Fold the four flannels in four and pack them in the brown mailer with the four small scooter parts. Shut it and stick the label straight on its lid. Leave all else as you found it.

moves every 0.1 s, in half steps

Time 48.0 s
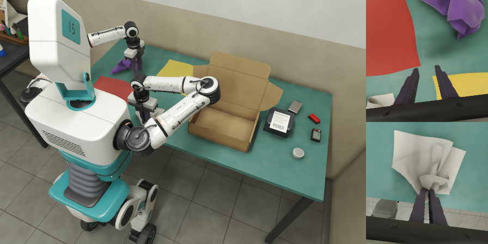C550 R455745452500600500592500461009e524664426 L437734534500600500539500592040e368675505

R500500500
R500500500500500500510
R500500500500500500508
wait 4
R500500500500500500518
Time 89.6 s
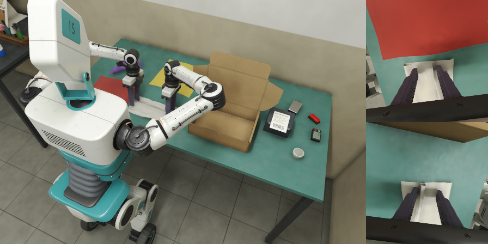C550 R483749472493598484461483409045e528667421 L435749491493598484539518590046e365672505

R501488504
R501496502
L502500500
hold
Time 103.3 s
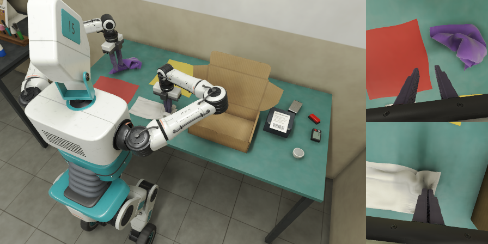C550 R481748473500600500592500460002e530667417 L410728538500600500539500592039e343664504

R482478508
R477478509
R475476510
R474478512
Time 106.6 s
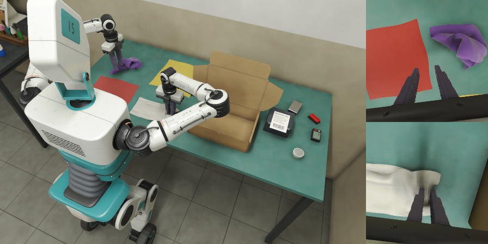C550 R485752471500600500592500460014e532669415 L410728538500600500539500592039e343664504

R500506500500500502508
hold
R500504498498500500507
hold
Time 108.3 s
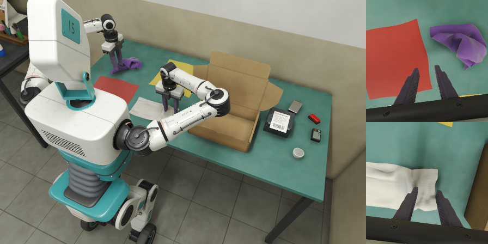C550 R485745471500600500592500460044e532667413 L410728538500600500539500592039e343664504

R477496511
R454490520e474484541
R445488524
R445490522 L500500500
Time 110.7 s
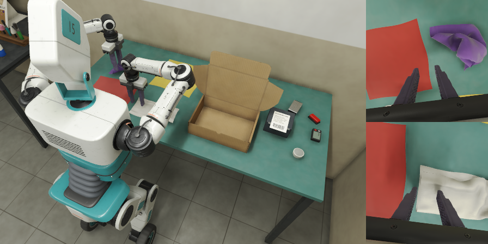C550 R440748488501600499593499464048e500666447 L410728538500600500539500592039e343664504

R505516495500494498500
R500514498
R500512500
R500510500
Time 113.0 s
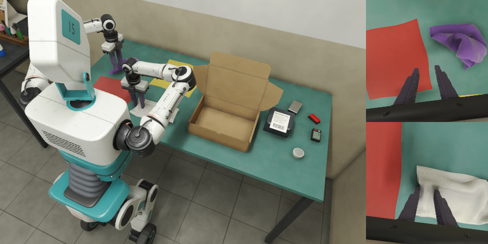C550 R441752487502600499594498467033e501668447 L410728538500600500539500592039e343664504

R507502498
R507502498500500498495
R509502498
R509502498499500498495
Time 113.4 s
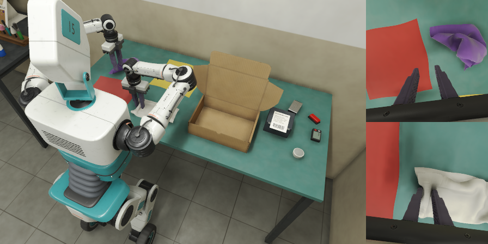C550 R443752486503600499594497467023e502668447 L410728538500600500539500592039e343664504

R507502498
R507502498499500498495
R509502498
R509502498500500498495
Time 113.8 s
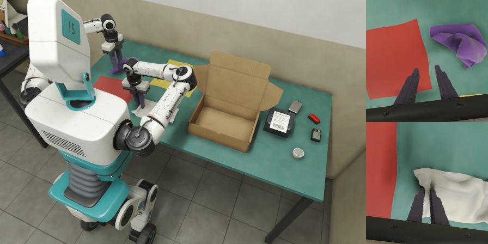C550 R444752486504600498594495467014e502668447 L410728538500600500539500592039e343664504

hold
R507502498500500498494
R509502498498500500494
R509502498498500500495
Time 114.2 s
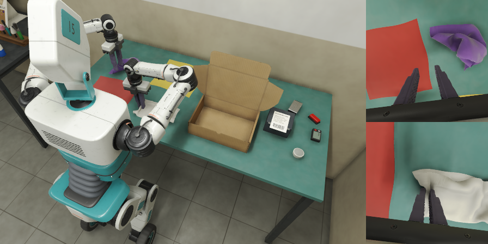C550 R445752486505600498594495467010e503668446 L410728538500600500539500592039e343664504

R507502498500500500495
R504502499500500500495
hold
hold
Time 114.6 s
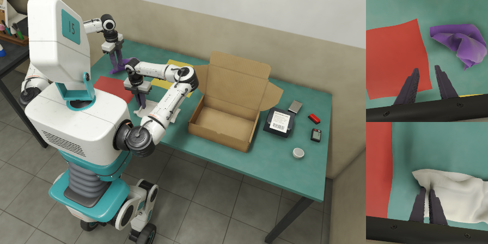C550 R446752485504600498594495467010e503668446 L410728538500600500539500592039e343664504

hold
R504494499
R504488499
R504482499e501484496
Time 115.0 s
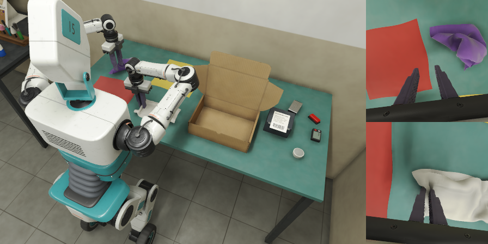C550 R446751485505600498594495467009e504667445 L410728538500600500539500592039e343664504

R505480497
R507478498500502500500
R507476498501502502500
R509476496501502502500
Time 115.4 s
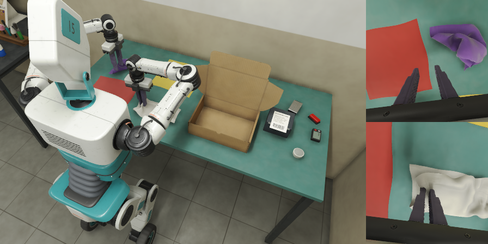C550 R448746485504600499594496466009e505664443 L410728538500600500539500592039e343664504

R512474495501502502500
R512472495501502504500
R514472495
R516470494500504502500
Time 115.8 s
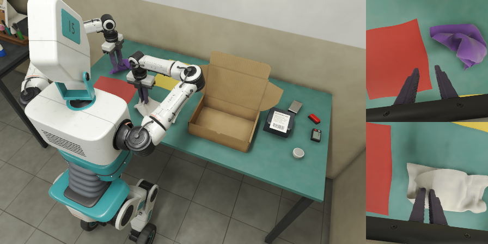C550 R451740483501600500594499465009e509662440 L410728538500600500539500592039e343664504

R514470491500504502500
R510482494
hold
R500500500500500500500
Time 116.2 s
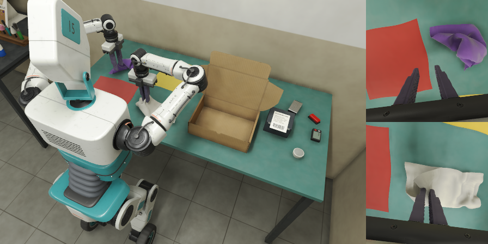C550 R452736482500600500593499463009e511660437 L410728538500600500539500592039e343664504

hold
R498502501
R491512504500498500500
R484522508
R483526510500496500500
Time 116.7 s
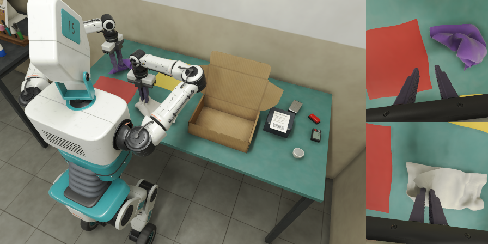C550 R450739483500600499593499464009e510661439 L410728538500600500539500592039e343664504

R484526508
R486528505502498500500
R491528504502498500500
R493530502
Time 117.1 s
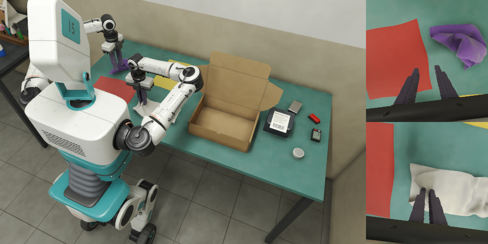C550 R448745485500600500594500466009e508664442 L410728538500600500539500592039e343664504

R493532502
R495528503e494510507
R496522501500500500510e495504505
R496512501
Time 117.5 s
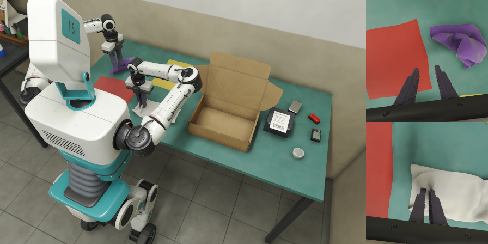C550 R446751485500600500594500466009e507667443 L410728538500600500539500592039e343664504

R495504503500500500512
R493500502
R491498502500500500523
R491498504
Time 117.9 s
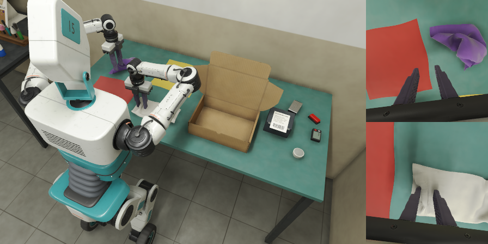C550 R445751486500600500594500466032e505667444 L410728538500600500539500592039e343664504

R491498504500500500511
R489498504
R489496504
hold
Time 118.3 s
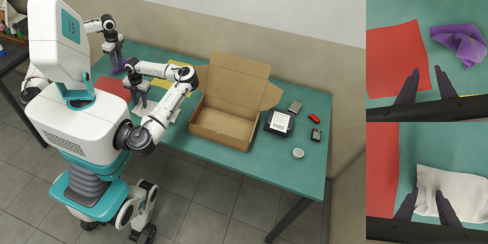C550 R443751486500600500594500466043e503667445 L410728538500600500539500592039e343664504

hold
R500500500
hold
R500500500500498500497
hold
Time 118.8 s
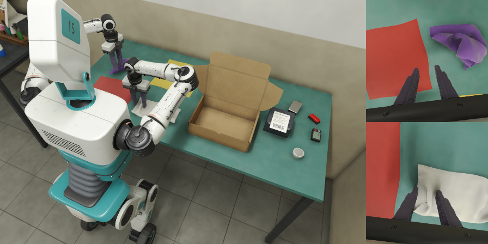C550 R443751487500600500594500467043e503667445 L410728538500600500539500592039e343664504

R499502498499500498500
R499504498499502496500
R500504500499500496500
R502506500
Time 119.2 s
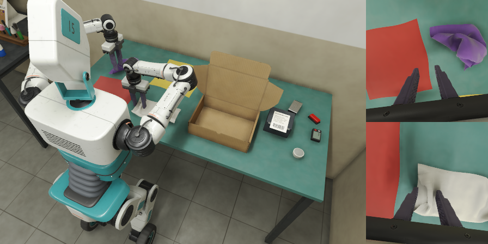C550 R442751486503600499594497467041e502667446 L410728538500600500539500592039e343664504

R500508500500500500497
R500508500
R500506500
hold
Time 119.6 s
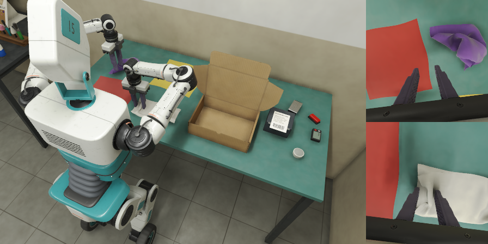C550 R442752486502600499594497467037e502668446 L410728538500600500539500592039e343664504

hold
R500504500498500500494
hold
hold
hold
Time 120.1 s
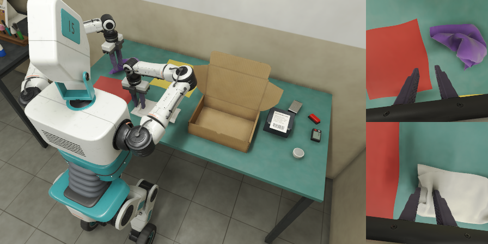C550 R442752486502600499594497467032e502668447 L410728538500600500539500592039e343664504

R502504499500500498496
R504504499
R507504498500500498494
R509502498
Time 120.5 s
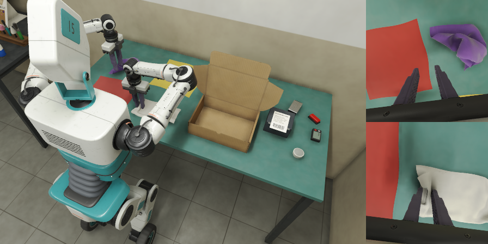C550 R443752486503600499594497467022e502667446 L410728538500600500539500592039e343664504

R509502498499500498495
R507504498
R507502498499500498496
R507502498499500498500
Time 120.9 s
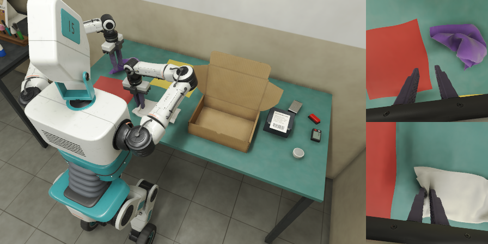C550 R444752486504600499594496467013e502667446 L410728538500600500539500592039e343664504

R507502498499500498496
R507502498
R507502498500500498497
R507502498
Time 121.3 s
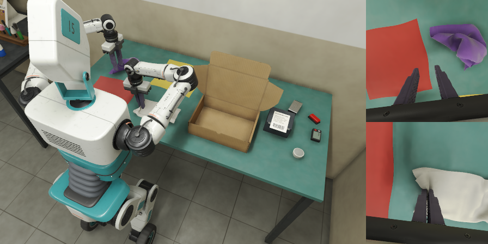C550 R445752485505600498594495467003e503667446 L410728538500600500539500592039e343664504

R505502497
R505502497
R504502499
hold
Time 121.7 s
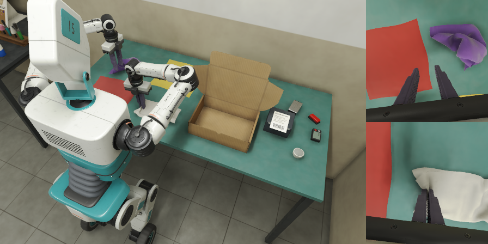C550 R446752485505600499594495467003e503667445 L410728538500600500539500592039e343664504

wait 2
R502494499
R504488499
R504482499
R504480499
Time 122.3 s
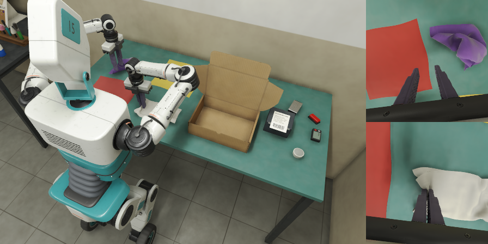C550 R447750485505600499594495467003e504666445 L410728538500600500539500592039e343664504

R506480499500500502500
R507480498501502504500
R507480496501502504500
R507478496501502504500
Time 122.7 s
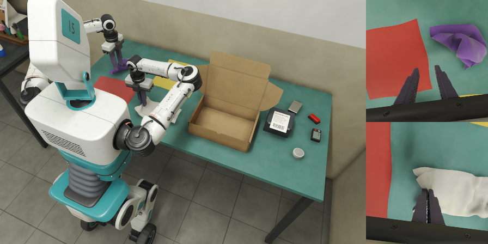C550 R448746484503600499594497466003e507664442 L410728538500600500539500592039e343664504

R509478496501502504500
R509478496501502504500
R505486497
hold
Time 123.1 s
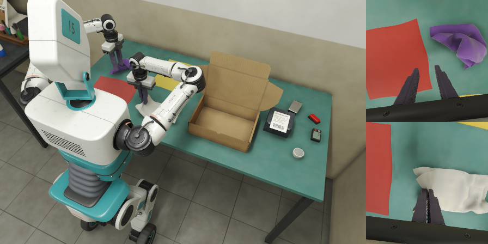C550 R450741483500600500594500465003e510663440 L410728538500600500539500592039e343664504

hold
hold
hold
R509484498
R518466494
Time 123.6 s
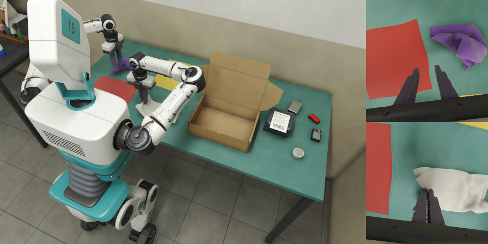C550 R451740483500600500594500465003e510662439 L410728538500600500539500592039e343664504

R520458493e513476479
R518460492e511476480
R518460492
R520458494
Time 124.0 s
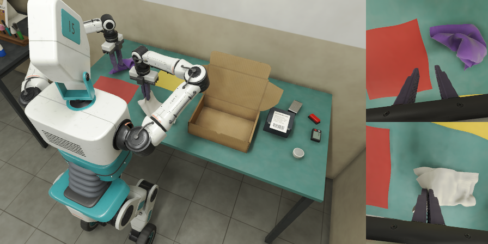C550 R455731482500600500594500465003e513657435 L410728538500600500539500592039e343664504

R520460493
R520460494
R518458492
R518458492
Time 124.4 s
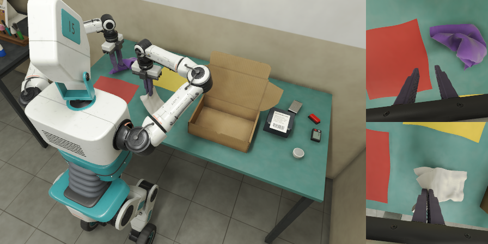C550 R459722480500600500594500465003e516654431 L410728538500600500539500592039e343664504

R520458493
R520458494
R520458494500502500500
R518458492500504500500e505480481
